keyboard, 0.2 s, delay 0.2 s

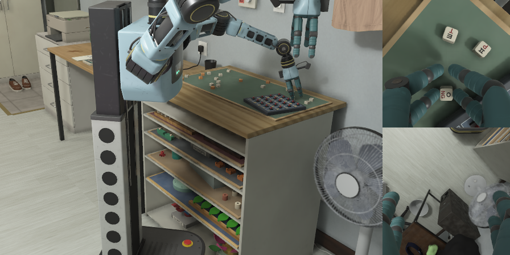R 291 239 1116, 0 100 0, 15 0 99, 112, tips 19 -66 131, 19 66 131, -19 66 131, -19 -66 131. L 477 604 1829, 34 94 -8, -22 0 -97, 4, tips 19 10 131, 19 -11 131, -19 -16 132, -19 16 131. Base. Camera 636, 0 39 92, 100 -1 0

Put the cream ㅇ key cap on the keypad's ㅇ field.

L> a5 r15 s3 q9 x4 thumb 0 -3 -1 index 0 5 -2 middle 0 6 -2 ring 0 -6 -2
